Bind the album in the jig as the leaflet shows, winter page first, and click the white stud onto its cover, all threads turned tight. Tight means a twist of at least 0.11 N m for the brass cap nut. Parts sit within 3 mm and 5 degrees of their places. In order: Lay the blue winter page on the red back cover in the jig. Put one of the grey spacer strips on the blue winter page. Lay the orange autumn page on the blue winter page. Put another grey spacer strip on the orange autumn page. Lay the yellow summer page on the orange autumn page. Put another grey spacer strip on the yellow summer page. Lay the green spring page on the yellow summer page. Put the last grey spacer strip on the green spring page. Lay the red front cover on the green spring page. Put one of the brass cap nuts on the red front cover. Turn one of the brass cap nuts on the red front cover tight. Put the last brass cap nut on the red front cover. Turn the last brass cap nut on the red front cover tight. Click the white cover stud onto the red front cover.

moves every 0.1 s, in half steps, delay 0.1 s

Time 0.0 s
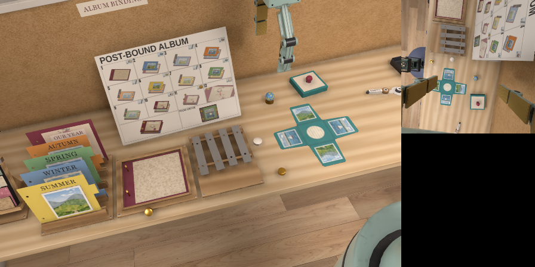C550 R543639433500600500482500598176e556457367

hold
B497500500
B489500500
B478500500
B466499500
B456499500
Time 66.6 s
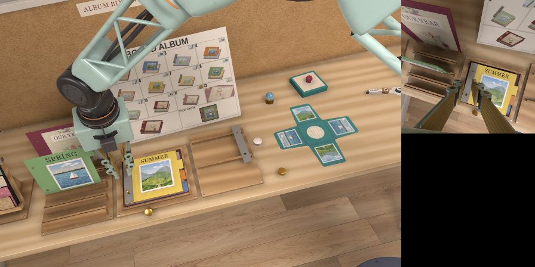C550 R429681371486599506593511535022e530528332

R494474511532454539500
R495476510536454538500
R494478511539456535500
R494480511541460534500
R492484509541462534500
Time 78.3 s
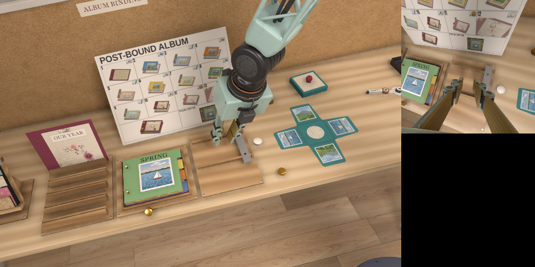C550 R507683395480597515595516527033e570499346

R554510516476512467500
R536508511486508478500
R518506505494504487500
hold
hold
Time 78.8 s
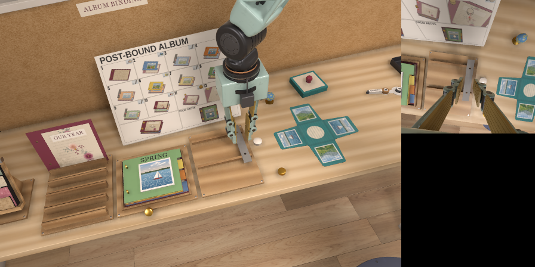C550 R517685398500600500598500519033e569504355

hold
hold
R500502500
R499508501
R499516501
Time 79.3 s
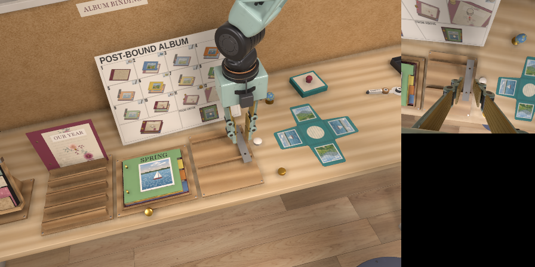C550 R517685398500600500598500519033e569504355

R500526500
R500532500
R500526500500500503500
R500514500
R501504501
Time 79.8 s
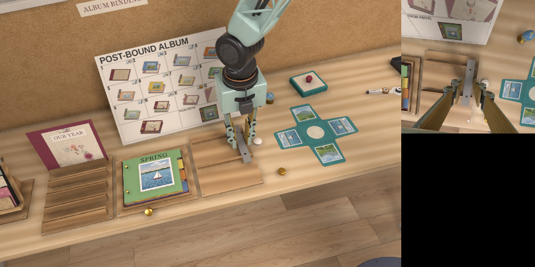C550 R517692398500600500598500519033e566508357

hold
hold
R501500499500500500488
hold
R500500500
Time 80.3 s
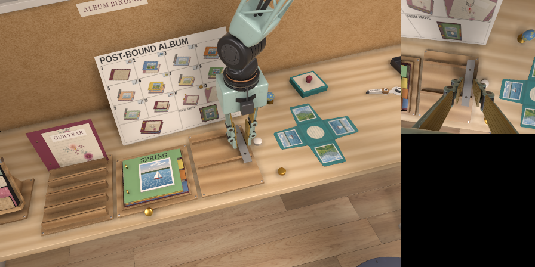C550 R517692398499600500598501519027e566508358

hold
hold
R500500500500500500495
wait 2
R499490499
R495480497
R475470490
R451468484500498503500
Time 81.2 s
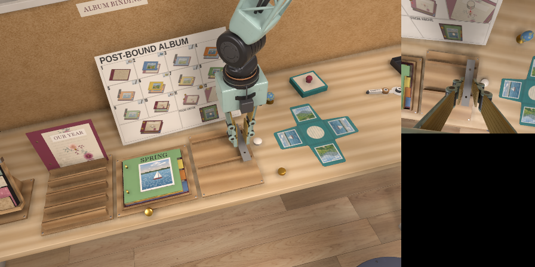C550 R516689398499600500598501519024e567507357

R418470474498498504500
R397478466498498507500
R382486461497498508500
R378490459497498511500
R376492457498500513500
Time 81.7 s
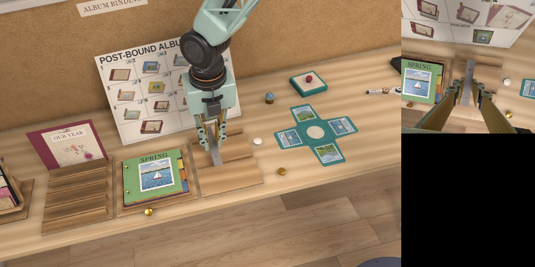C550 R492683390496600499598504520024e559508349

R376496457498500513500
R376498457496500514500
R378502459496500514500
R376506457496502514500
R378508459496502514500
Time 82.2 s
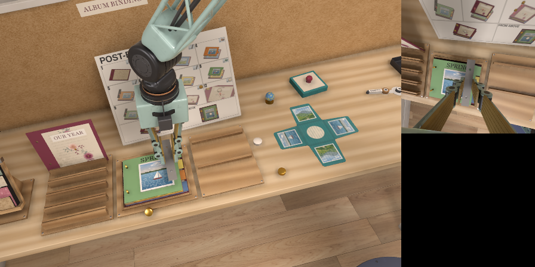C550 R460682380489599498597511520024e546516343

R382510461498502515500
R390512464
R417510472499500511500
R444510483498500510500
R474504491
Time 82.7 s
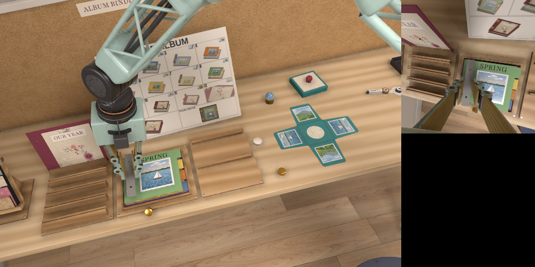C550 R433685371483598497597517519024e532527337

hold
hold
hold
hold
hold
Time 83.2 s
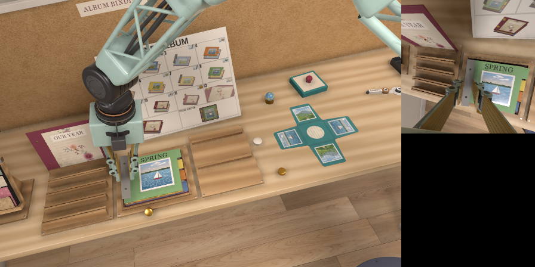C550 R431685370480598496596521519024e532528337

R501502501
R501506501
R501512501
R500514500500502500500
R499514501502502496500
R497510500503500489500
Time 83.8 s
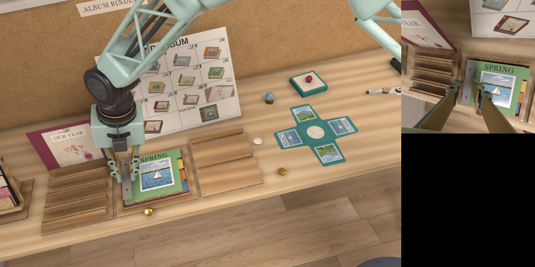C550 R431687371480598496596520518024e531529338

R496510498505500479500
R494510500506500476500
R494506500505500479500
R497502500504500483500
hold
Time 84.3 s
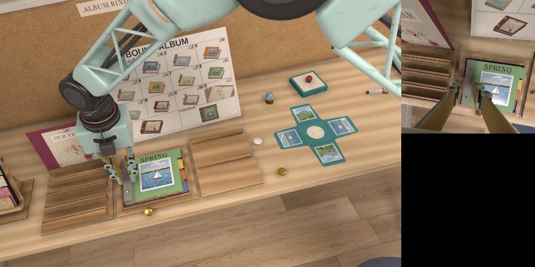C550 R430689371496600499598504519024e524537336

R500500500
hold
hold
R500500500500500500510
hold
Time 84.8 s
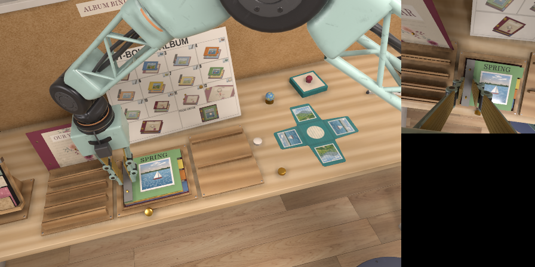C550 R430689371500600500598500519024e522539335

hold
hold
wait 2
R499490501
R498478504501496504488
R497466511506484513500
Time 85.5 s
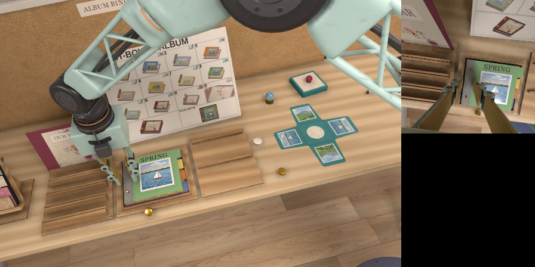C550 R430689371500600500598500519034e522539335

R495464521513474523500
R491468529519464534500
R491476535525456540500
R492480536529456539500
R491482535531460534500
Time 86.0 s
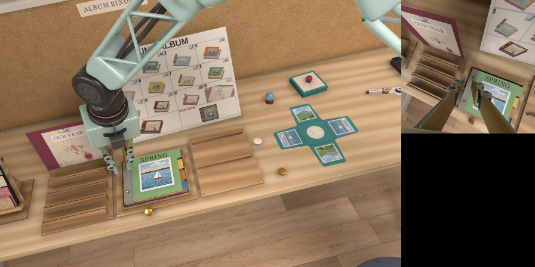C550 R428681377476597510588517544022e533525334

R490484533534462532500
R491482538539462532500
R492482539543462534500
R491482538543462534500
R491482541539464535500
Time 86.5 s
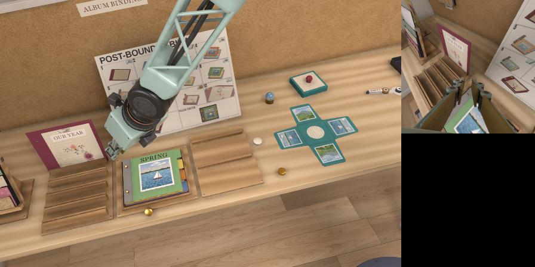C550 R425677386444579524560518578022e540518335

R489482536529466536500
R490486531518468538500
R491488526508466539500
R490488525498462540500
R491488526491458541500
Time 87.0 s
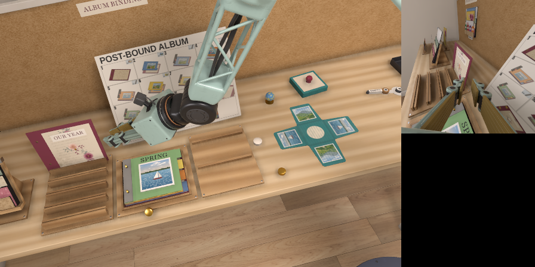C550 R423672395416551519529511595022e541524350

R493488525489454542500
R496490525488452540500
R499494520488460532500
R501496513492472524500
hold
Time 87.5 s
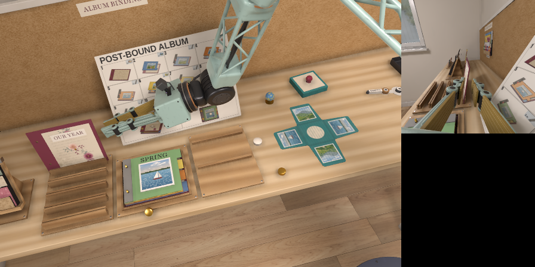C550 R421669401404523484489521597022e544544378

hold
hold
R499502501499500501500
hold
hold
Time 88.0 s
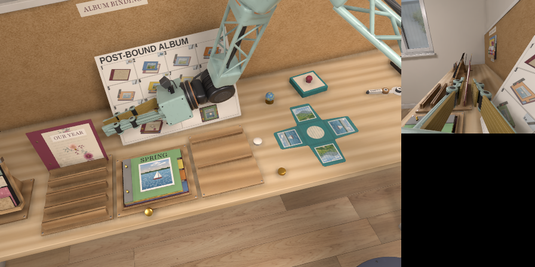C550 R421668401404517478482522596022e544549383

R492502500
R480504496
R466506492
R458506489501500501500
R455508489
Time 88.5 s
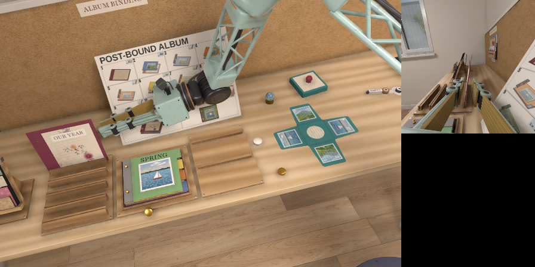C550 R418669401404517477481522596022e542551382

R459510491
R471506491
R483504496
R494500500
R499500501
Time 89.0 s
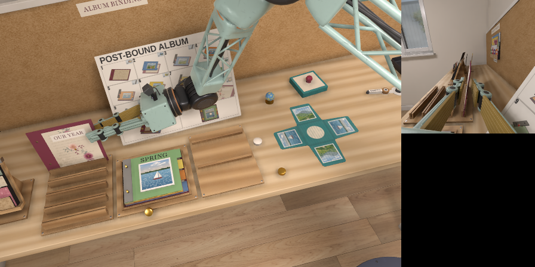C550 R408671398404517477481522596022e537555379

hold
R500498500500500500478
R500500500
hold
hold
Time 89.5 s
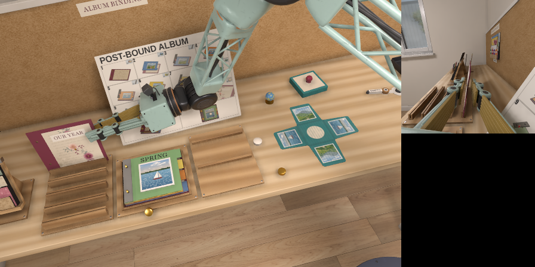C550 R408671398404517478481522596014e537555379

hold
hold
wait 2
R500490503
R500478506
R509462510
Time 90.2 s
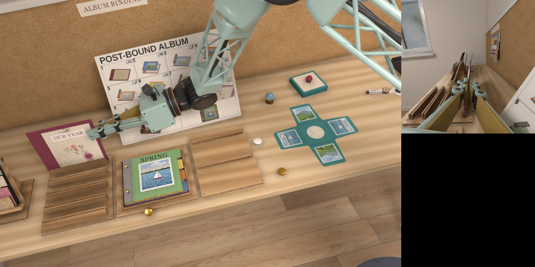C550 R408670398404517477481522596002e537555379

R522454515
R550458520
R574468523
R596482524
R608492525
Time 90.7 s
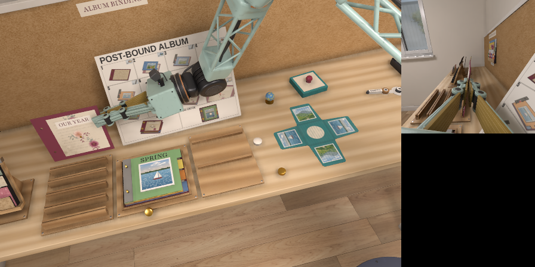C550 R418660403404517479483521596002e545545380

R615500524
R615500521497496500500
R608502516490496498500
R597506507482496495500
R574514487461498489500
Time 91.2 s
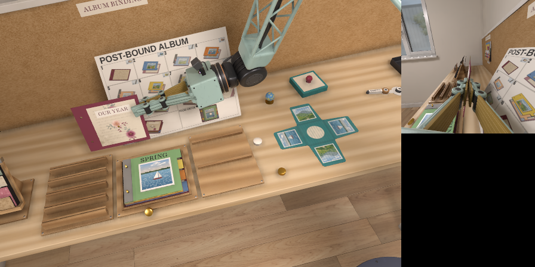C550 R447659408404517479483524596002e561538389

R553522469443502484500
R537532454429504480500
R531538448421504477500
R530548447418504474500
R529554445417504472500
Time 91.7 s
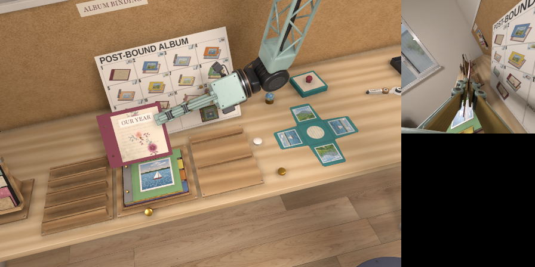C550 R461665400405518474493570571002e565538393

R529560448419504473500
R526560450427504472500
R519548464443504478500
R513534475463502485500
R508518488482500492500
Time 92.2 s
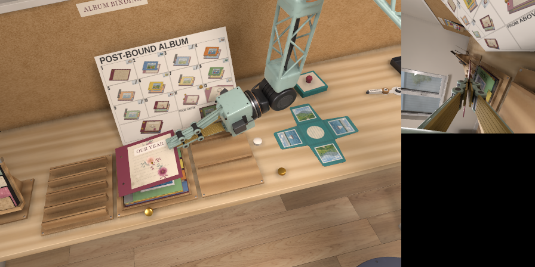C550 R468679388408518467515598512002e561548397

R502506496
hold
hold
R500502500
R501506501499500501500
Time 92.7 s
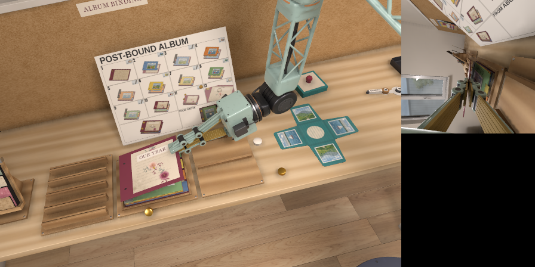C550 R469681386408519465519598504002e560549398

R503510500
R503512500
R500512500
R499514501
R497510500
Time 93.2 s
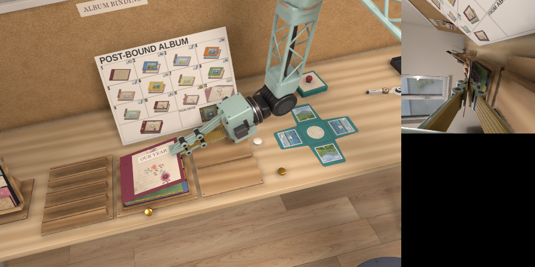C550 R469684386408518465518598503002e560552399

R499508499
hold
hold
hold
R499500501500500500510
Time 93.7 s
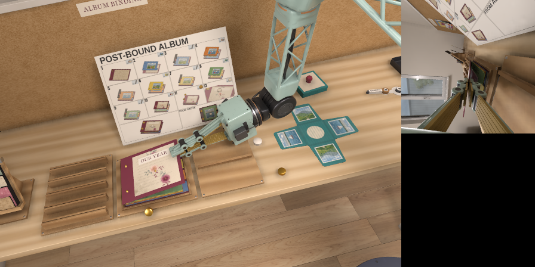C550 R469686386408519465519598503002e559554400

R499500501500500500509
R500500500
hold
hold
R501500501502500496500
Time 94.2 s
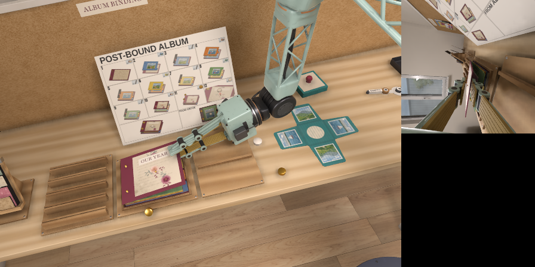C550 R469686386408519465519598503016e559554400

R503502500503498489514
R506502500504498478500
R507502502507500469500
R510498502508500464500
R515498502508500461500
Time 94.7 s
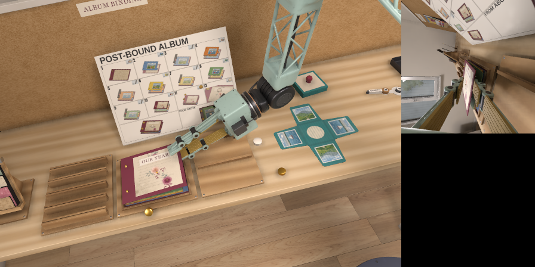C550 R470686386413534465534594507030e561545395

R521498505509500462500
R528496507509500465500
R524498506506500473500
R517500504504500483500
R507502502503500492500
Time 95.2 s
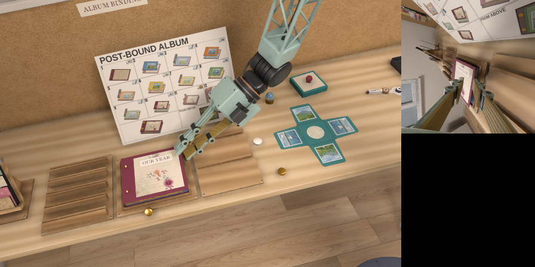C550 R476686388425558468558581511030e566527384

R503500500502500496500
hold
hold
R500496492514492498503
R500490482534480496500
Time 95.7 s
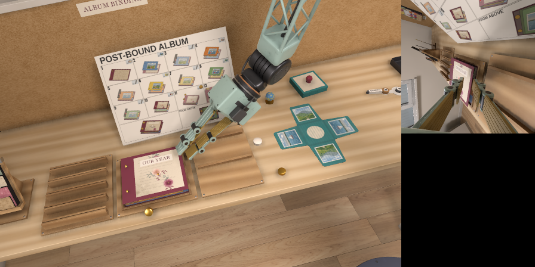C550 R477686388427561468560579513030e567525382

R499484466558464493500
R497484457577452487500
R491482451583444485500
R489484451582440483500
R487490455575442482500
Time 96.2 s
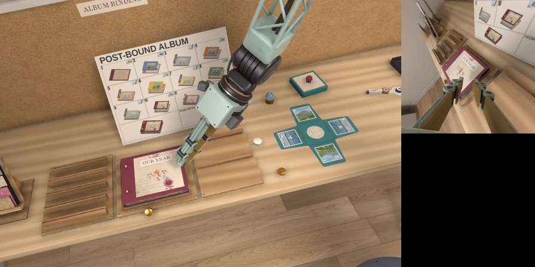C550 R475682378442580484547549574033e565510361

R486492457565446483500
R487494461559450482500
R484498461558448481500
R480500454562442477500
R476504452564438473500
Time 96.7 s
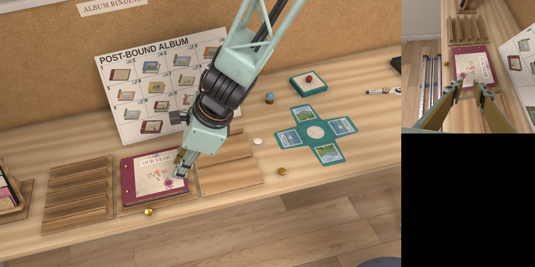C550 R471680368458590508503493600033e560502336

R478504458554448476500
R483504469541462480500
R484504476529470482500
R484504476528472483500
R484504476528472483500
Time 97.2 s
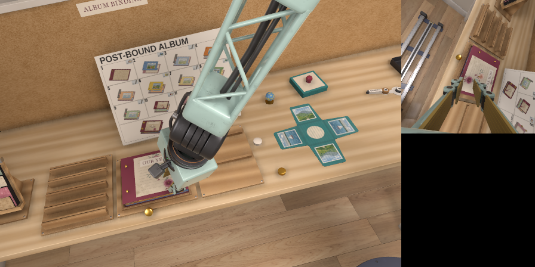C550 R466681359468590529460459582033e550503318

R479506470534466478500
R475508466539458471500
R471512461540456464500
R470512460539458460500
R467514460539458457500
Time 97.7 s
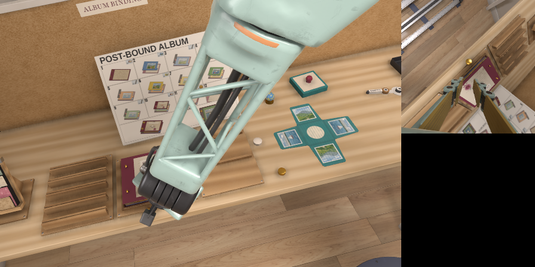C550 R460683350477585547425454547033e540508304

R466516458538460453500
R463518458534464451500
R461520457528468451500
R465520464522472456500
R473516473516480467500
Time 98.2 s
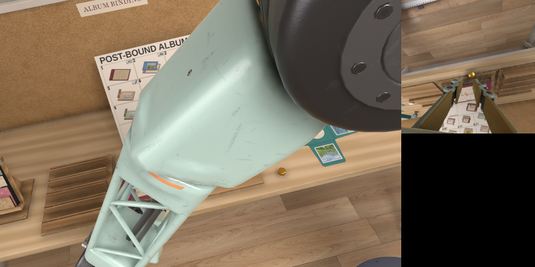C550 R451687340494576565401486507033e524524287

R484510485511488479500
R492504494
hold
hold
hold
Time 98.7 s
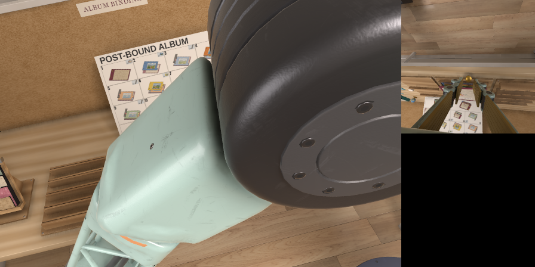C550 R448689337499572570400499500033e517533281

R500508506499498501506
R499514514
R499522523
R499524525
R500520521
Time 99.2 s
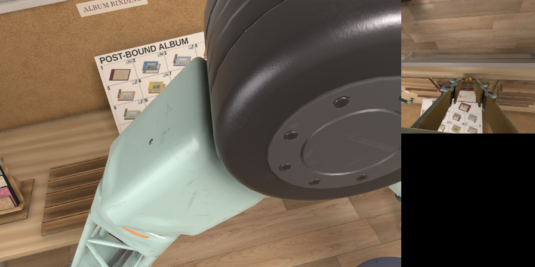C550 R447692340498572569400499499039e517534283

R501514513
hold
hold
hold
R500500500501500501461
hold
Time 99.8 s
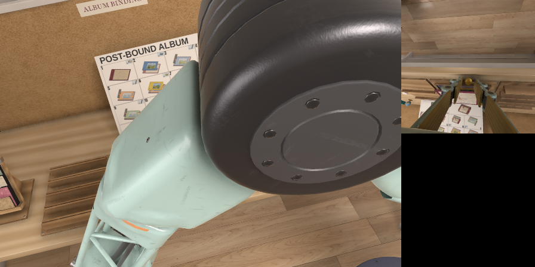C550 R448695342498572569400499499039e515536285

R500500500500500500500
hold
hold
hold
hold
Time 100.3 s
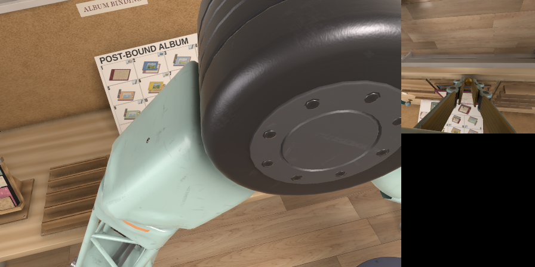C550 R448695342498572569400498499020e515536285

hold
R499492493
R499484487499498499500
R498470486495494494500
R492462491489490491500
R486458505482486486500
R481462517476480482500
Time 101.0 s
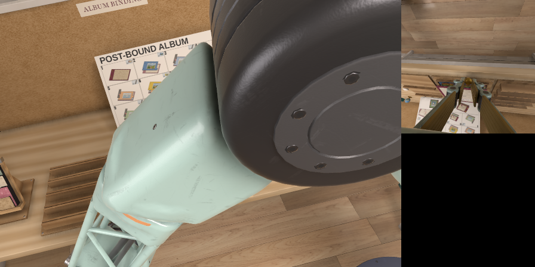C550 R447689340498574567400502494020e519531285

R480468526471476480500
R479470527471472483500
R477476528473470484500
R477482528473470484500
R477488528471470486500
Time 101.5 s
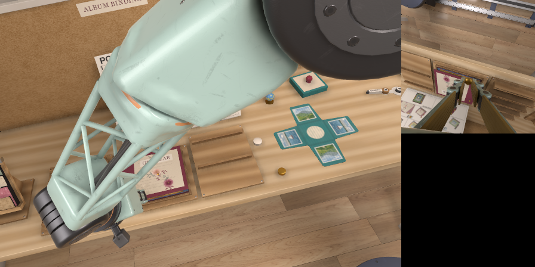C550 R442681346499588548406515471020e526523298

R479492527472468487500
R479494527471466488500
R479500527472464490500
R478506530471462491500
R479510527472462493500
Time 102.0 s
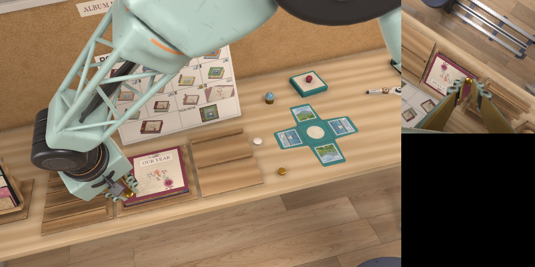C550 R436679352500597525421515441020e527524312

R479514527472462496500
R482518524476464497500
R486516520480472499500
R491510511487482501500
R495506507
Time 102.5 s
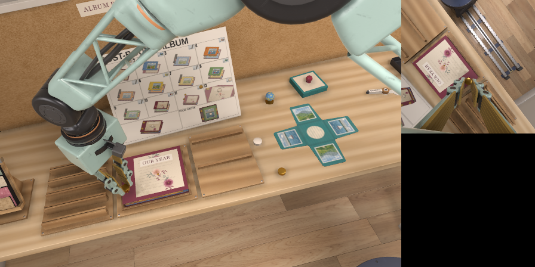C550 R431682359501600503445503417020e524532327

R500502503499498501500
R500500500
hold
hold
hold
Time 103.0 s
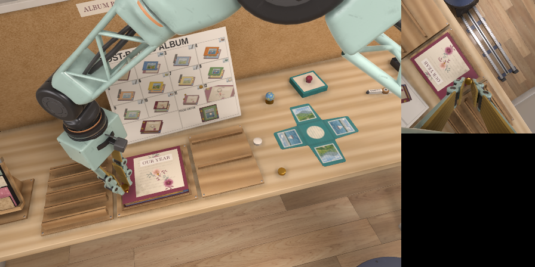C550 R430683360500600500448500415020e524533329

R500502500
R501506501
R501510501501500499500
R501512501
R500512500
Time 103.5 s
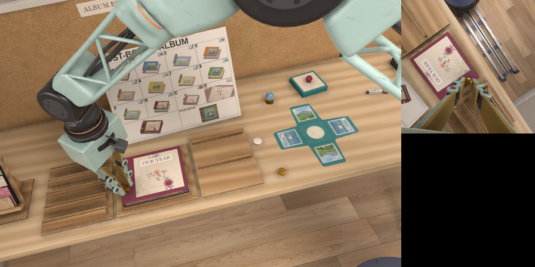C550 R430684360500600500448500415020e523534329

R500510500
R500508500
R500506500
hold
hold
R501502501500534500500
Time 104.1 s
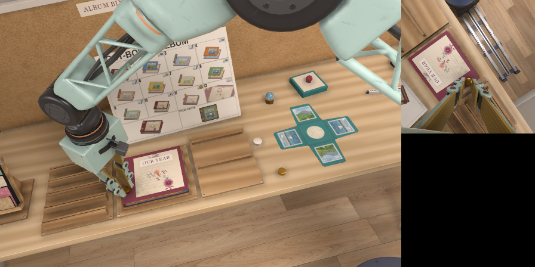C550 R430686360500600500448501415020e523535329

R503502503500568500500
R504502502500582500500
R504502502500582500500
R504502502500582500500
R504502502500582500500
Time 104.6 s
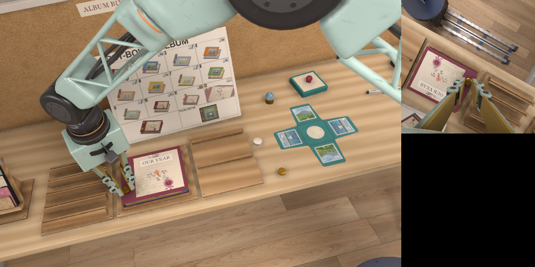C550 R431686360500600500411500454020e523535329

R506502500503584500500
R506502500503584500500
R504502499500582500500
R504502499500582500500
R504502499500582500500
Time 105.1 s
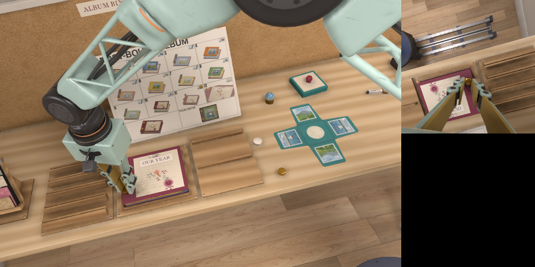C550 R432686360500600501404500529020e524534329

R506502498500584500500
R503502497500582500500
R503502497500582500500
R502502496500582500500
R502502496500584500500
